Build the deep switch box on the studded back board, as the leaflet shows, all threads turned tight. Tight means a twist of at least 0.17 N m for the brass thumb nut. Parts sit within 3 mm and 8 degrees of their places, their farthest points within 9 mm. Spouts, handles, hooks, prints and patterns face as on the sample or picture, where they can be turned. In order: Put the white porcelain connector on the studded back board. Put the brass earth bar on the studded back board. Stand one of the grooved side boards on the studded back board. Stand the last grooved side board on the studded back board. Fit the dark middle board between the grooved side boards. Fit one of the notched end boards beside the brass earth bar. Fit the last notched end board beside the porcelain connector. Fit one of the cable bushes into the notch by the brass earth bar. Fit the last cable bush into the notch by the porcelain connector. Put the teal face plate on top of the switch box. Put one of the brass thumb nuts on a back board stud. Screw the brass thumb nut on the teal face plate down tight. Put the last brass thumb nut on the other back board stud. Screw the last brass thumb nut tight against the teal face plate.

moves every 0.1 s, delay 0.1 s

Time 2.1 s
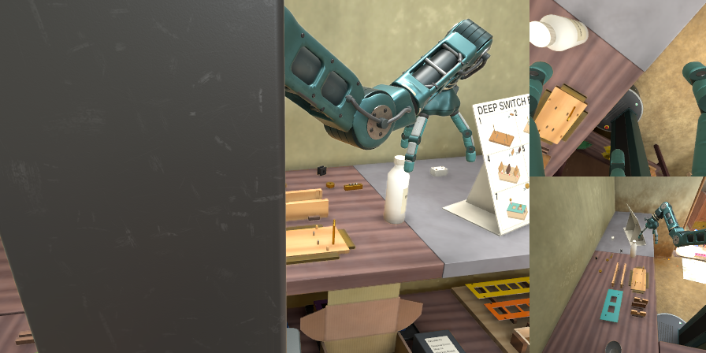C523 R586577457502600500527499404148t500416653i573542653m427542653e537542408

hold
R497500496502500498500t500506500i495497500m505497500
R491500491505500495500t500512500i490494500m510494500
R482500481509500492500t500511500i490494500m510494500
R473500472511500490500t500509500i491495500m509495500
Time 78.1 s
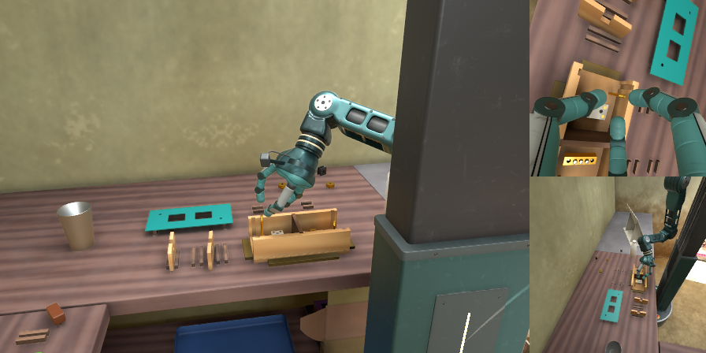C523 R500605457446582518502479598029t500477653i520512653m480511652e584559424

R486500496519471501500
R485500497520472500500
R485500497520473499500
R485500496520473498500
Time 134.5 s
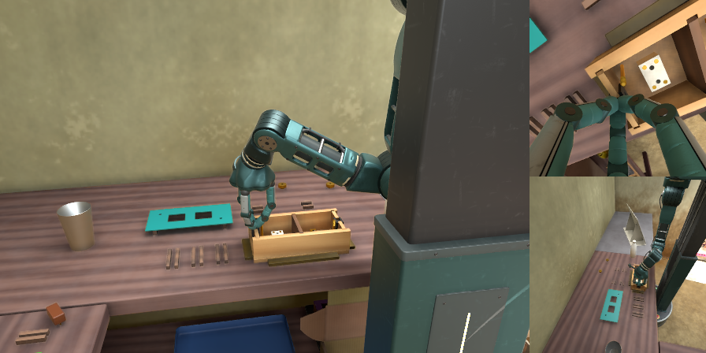C523 R492615456499600501561501421000t500493652i506504653m494504653e565581437

R491480507504504514500t500468501i529517500m471517500
R482472516504507515500t500465500i530517500m466520500
R469476525503510514500t500474499i526515500
R460487533502513512500
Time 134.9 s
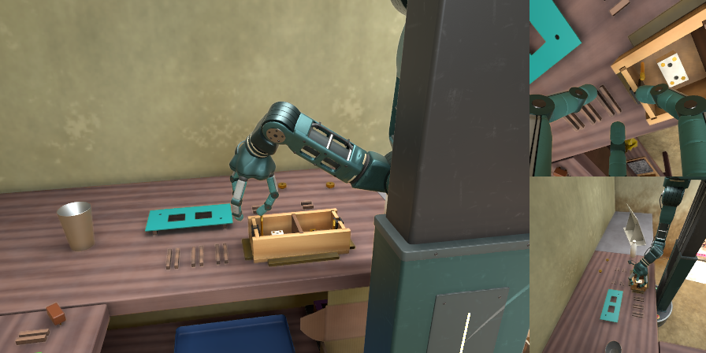C523 R486607460480598506554516418059t500461653i531518653m467519653e567581436

R456499537500514508500
R455506539498514504500
R456516540496514499500
R457527541495514495500
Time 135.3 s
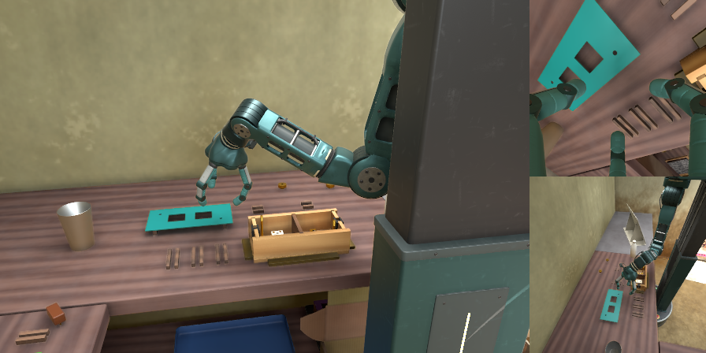C523 R467607476473596510535519408079t500452653i541524653m459524652e552579440

R462530537495513492500
R467526532495511491500
R471521529495509490500
R478514523494507488500
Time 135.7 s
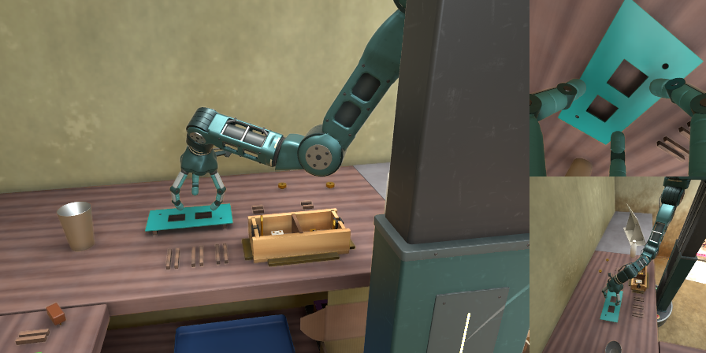C523 R452618491486599506520508402079t500452653i542524653m458524652e529571449

R485507516494505488500
R493502509497503492500
hold
hold
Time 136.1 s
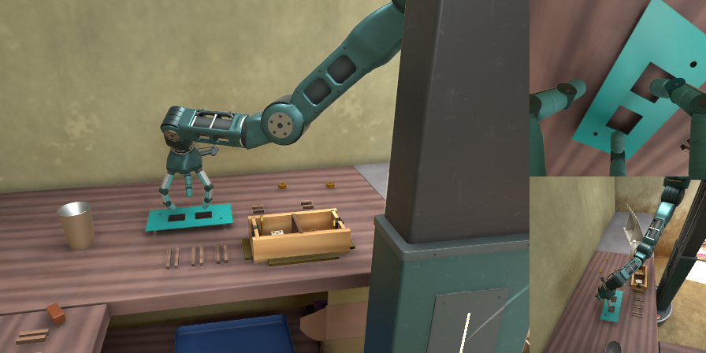C523 R447621497501600500514500401079t500452653i542524653m458524652e511556457

hold
R500500499
hold
R500502500
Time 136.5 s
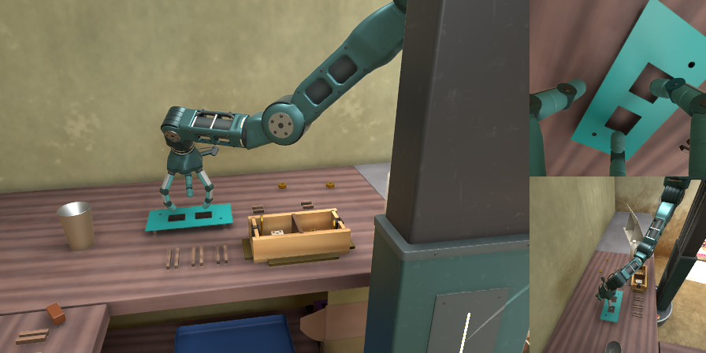C523 R447621497500600500514500401079t500452653i542524653m458524652e511556457

R501505500
R501510500
R501515500
R500516500t500494500i505503500m495503500
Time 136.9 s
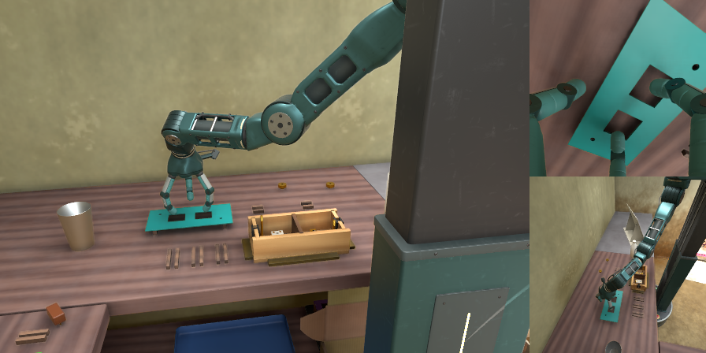C523 R447624497500600500514500401079t500452653i542524653m458524652e511556457

R500512500t500489500i510506500m490506500
R500507500t500484500i514508500m486508500
Rt500483500i515509500m484509500
Rt500485500i519511499m481511500
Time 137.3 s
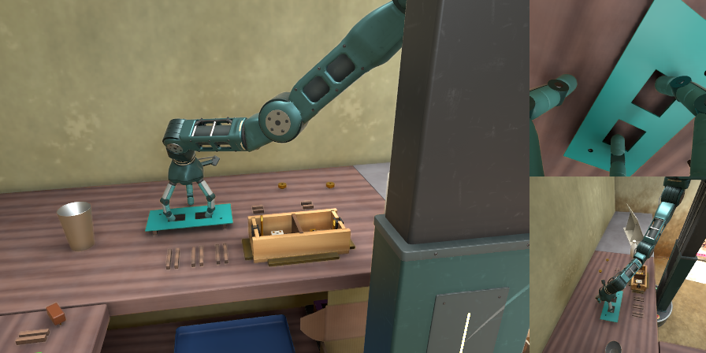C523 R447628497500600500514500401096t500439653i547527653m453527653e510555457

Ri523513498m478513499
Ri526515496m475515496
Ri529516494m472516494
Ri531518492m468518492
Ri534520490m465520490
Ri537521489m462522489
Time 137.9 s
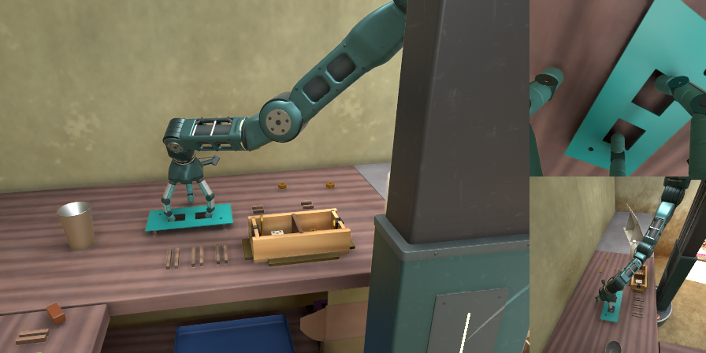C523 R447628497500600500514500401105t500427653i548528655m453527656e510555457

Ri540523487m459523487
Ri543525485m457525484
Ri545526483m454527482
Ri548528480m451528479
Ri550529478m449529477
R501502499i551530476m448530476
R501500499
R500494499
R500486500
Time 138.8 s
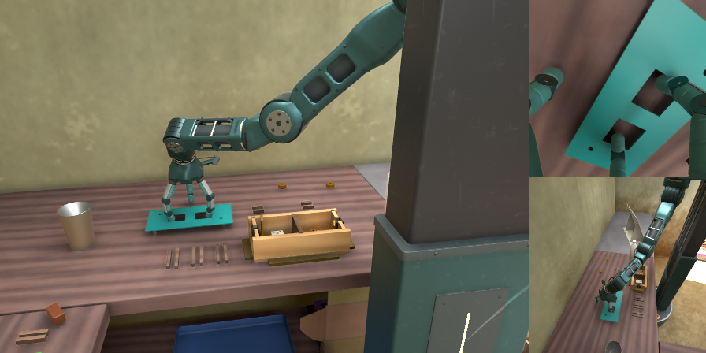C523 R447628497500600500514500401105t500427653i548528655m452527656e510555457

R500480500
R501479500
R501483500
R500488500
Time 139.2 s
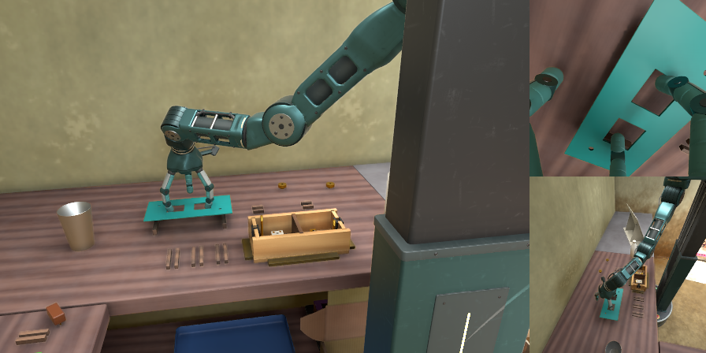C523 R447620497500600500514500401105t500427653i548528655m452527656e511557457

R500494500
hold
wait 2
R500499500
hold
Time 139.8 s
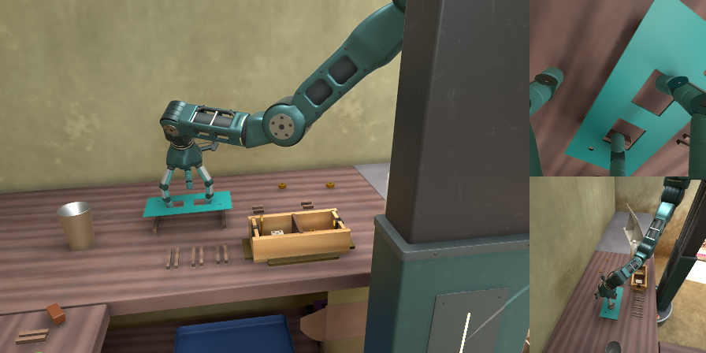C523 R447618497500600500514500401105t500427653i548528655m452527656e512557457

R500498500
hold
hold
hold
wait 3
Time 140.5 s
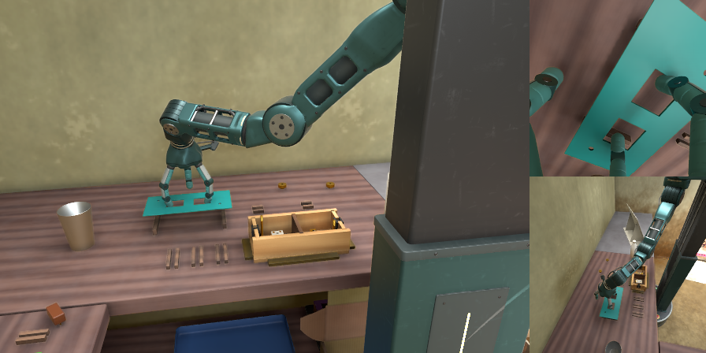C523 R447617497500600500514500401105t500427653i548528655m452527656e512557457

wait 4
R507492497501500502500
R516484494502500505500
R529478488503500506500
R539475484503500505500
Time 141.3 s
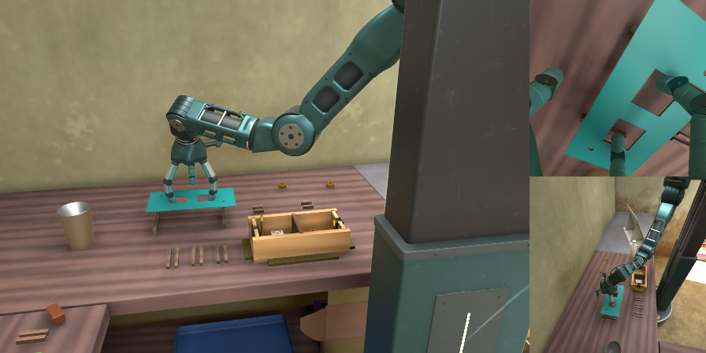C523 R451613495496600502514503401105t500427653i548528655m452527656e516562455

R547480480502500504500
R551489478502500504500
R553497477502500503500
R554500477
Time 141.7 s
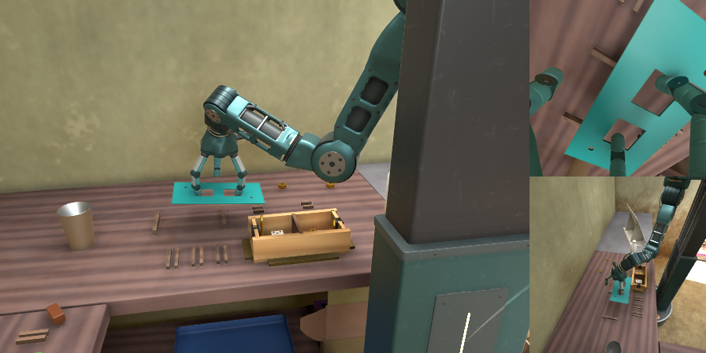C523 R471606487488599506514508401105t500427653i548528655m452527656e535574447

R554501476
R553500476
R553500476499500498500
R553501475499500496500
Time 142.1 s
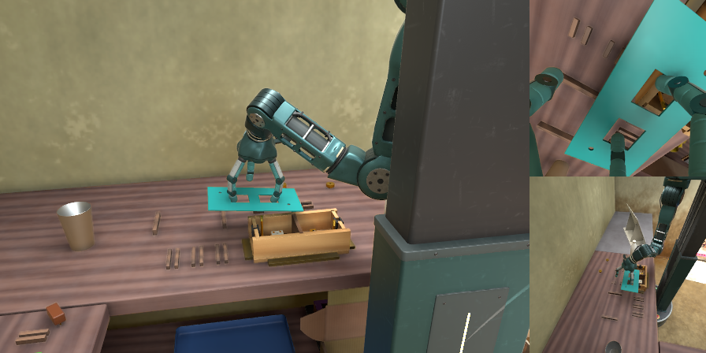C523 R494606477488599507514508401105t500427653i548528655m452527656e557580439

R547504477498500495500
R541509481497500494500
R529513486497500494500
R516514492497500494500
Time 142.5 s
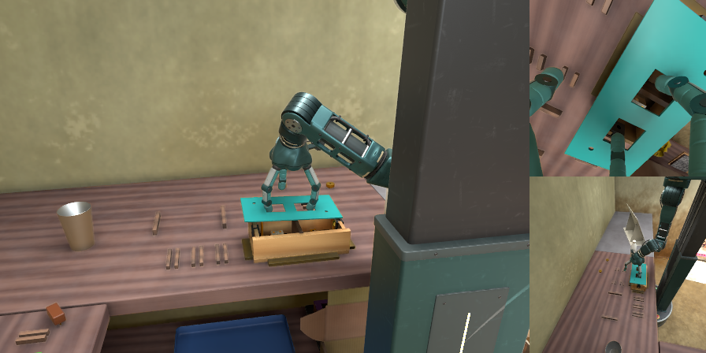C523 R513608467495600504514505401105t500427653i548528655m452527656e575580434

R506511497
hold
hold
hold
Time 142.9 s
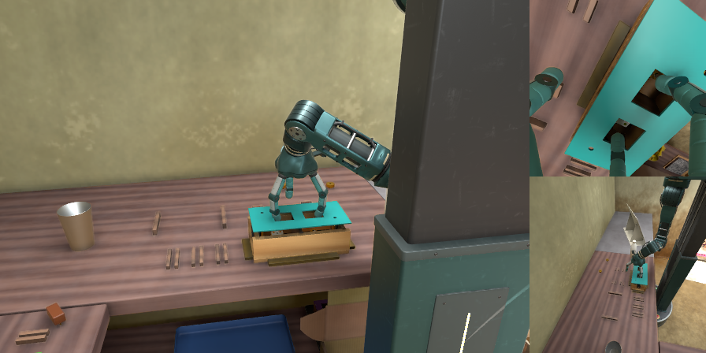C523 R516612466499600502514502401105t500427653i548528655m452527656e579580434

hold
R499500500500500499500
R498501500t500510500i526515492m473515491
R499502500t500517500i507504497m492504497
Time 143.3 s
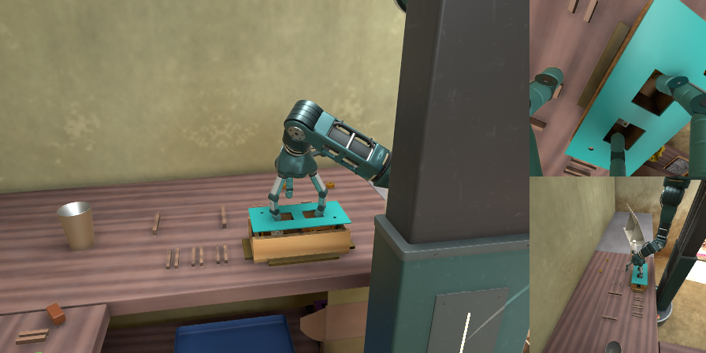C523 R516612466499600502514502401105t500427653i548528655m452527656e578580434

R500504500t500519499i498499497m501500497
R500507500t500514500i499499499
R500508500i497498499m503498499
R500508500t500499500i497498500m504498500
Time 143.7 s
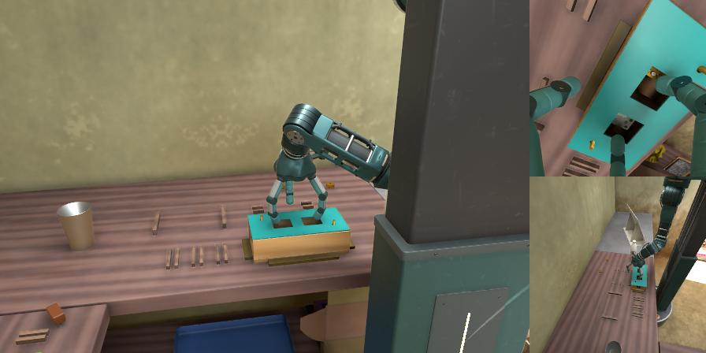C523 R516614466500600502514502401091t500448652i547527653m453527653e579580434

R500506500t500501500
R500504500t500504500i495497500m505497500
Rt500502500i499499500m501499500
Rt500504499i495497499m505497499
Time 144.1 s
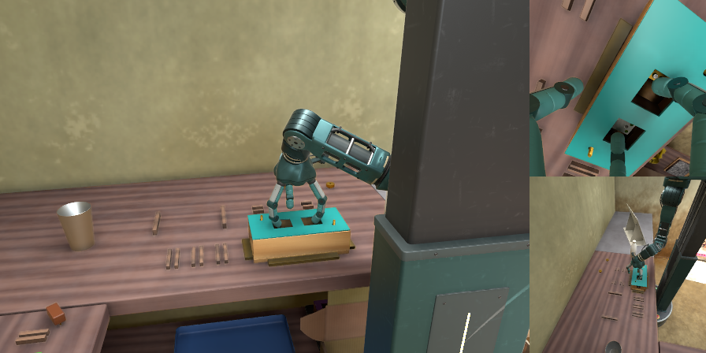C523 R516617466500600502514502401083t500450653i543525653m457525653e579580434

R500498500t500499500i501501500m499501500
hold
R500499500
hold
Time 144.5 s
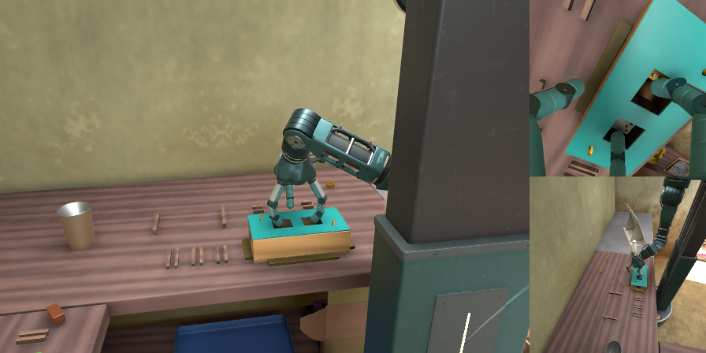C523 R516616466500600502514502401083t500450653i543525652m457525653e579580434

hold
hold
hold
R500501500
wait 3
R501494500504500505500t500506500i495497500m505497500
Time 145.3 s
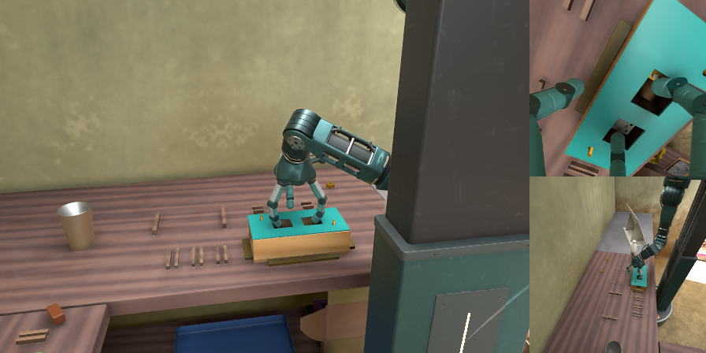C523 R516616466500600502514502401084t500450653i543525652m457525653e580580434

R501486502509501511500t500511500i490494500m510494500
R499477510512501514500t500512500i490494500m510494500
R496472519513501515500t500512500i490494500m511494500
R493478532512502514500t500505500i496498500m504498500
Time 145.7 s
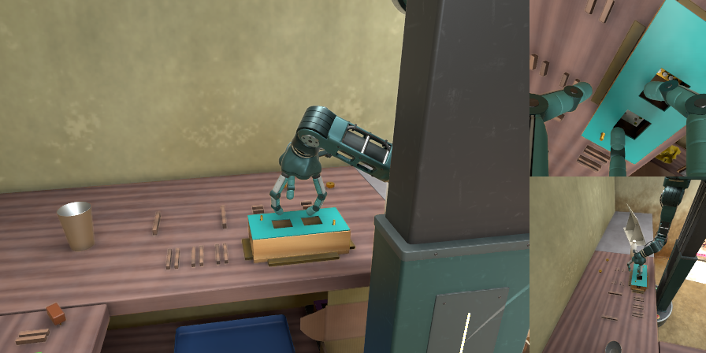C523 R515609469484598515512517402063t500461653i535520653m465520653e586578433

R491488542511502512500t500505499i494496499m506496499
R491495549509503509500t500503500i498499500m502499500
R492499550507503506500t500504500i496497500m505497500
R494501552505503503500t500502499i497498499m503498499
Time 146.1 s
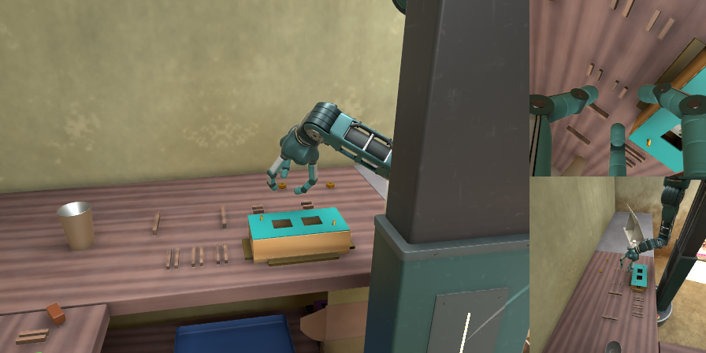C523 R511604487470591529504532405050t500467652i529517652m471517652e587578428

R495503554502503500500t500507498i490494497m510494497
R497509556498503497500t500501500i499500500m501499500
R498517556495503494500t500505499i495497499m506497499
R500527556492503492500t500498501i503502502m497502502
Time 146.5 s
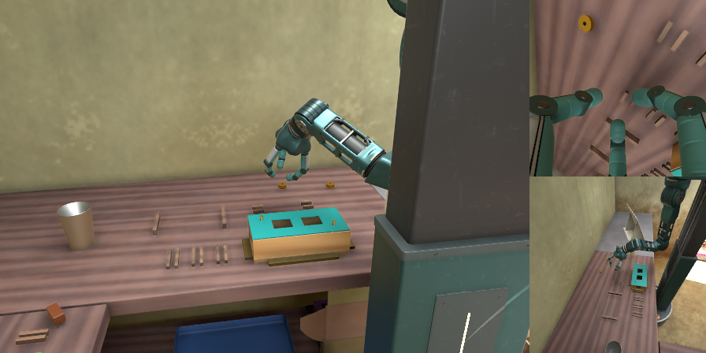C523 R509607510473591530501532405039t500472652i524514651m477513651e573580431

R501533557490502490500t500498501
R503531554487502488500
R503525549485502488500
R503515537485502488500
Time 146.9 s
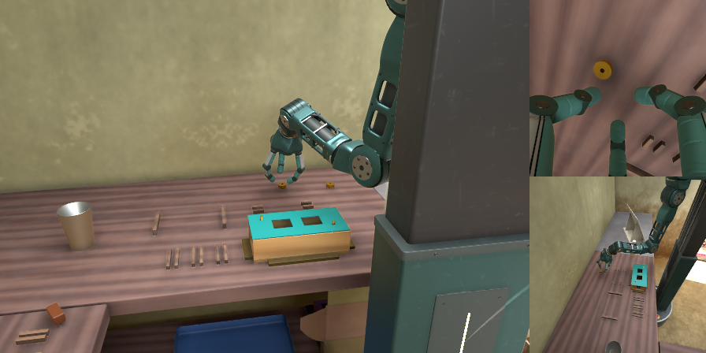C523 R510620533488598515502515401043t500470652i526515653m475515653e557579450

R503506523487501489500
R501501510492501493500
hold
R500499498500500500500
